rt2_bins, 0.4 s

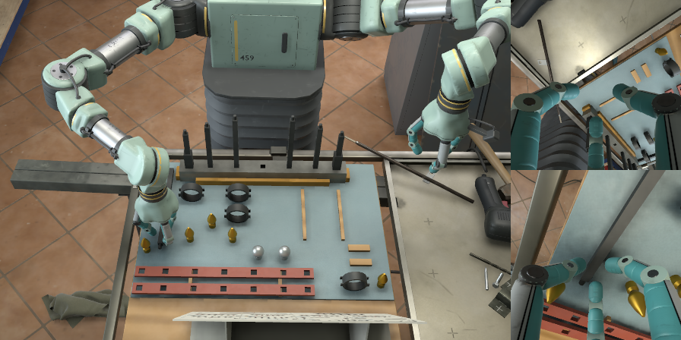R 532 -222 52, 0 0 -100, -1 100 0, 27, tips 0 -22 146, 18 11 146, -19 11 146. L 467 363 273, 0 -1 -100, 100 -5 0, 46, tips 0 31 147, 27 -15 147, -27 -15 146. Base. Camera 1276 20 1186, -64 -2 -77, -4 100 0

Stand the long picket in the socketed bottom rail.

0 128 128 123 128 128 128 224 128 134 128 124 126 128 132 126 128 128 128 128 128 128 128 173 128 128 128 128 128 128 128 128 128 128 128 128
